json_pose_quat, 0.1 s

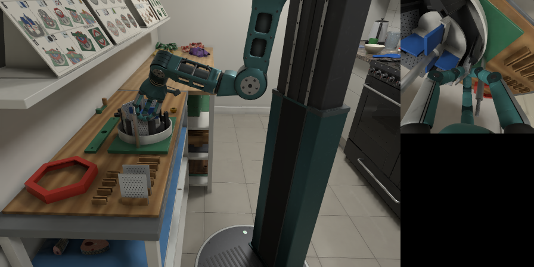R 367 -280 136, 37 -21 -90, 43 90 -4, 5, tips 0 -15 153, 8 5 152, -8 4 152. Base. Camera 525 600 527, -35 -81 -47, -92 40 0
{"arm": {"position": [0.367, -0.280, 0.136], "rotation": [0.209, 0.209, 0.953, -0.066], "gripper": 0.005, "thumb": [0.000, -0.015, 0.153], "index": [0.008, 0.005, 0.152], "middle": [-0.008, 0.004, 0.152]}, "base": [0.000, 0.000, 0.000]}

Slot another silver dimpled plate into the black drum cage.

{"arm": {"position": [0.367, -0.280, 0.137], "gripper": 0.026, "thumb": [0.000, -0.026, 0.152], "index": [0.021, 0.012, 0.151], "middle": [-0.020, 0.011, 0.152]}}
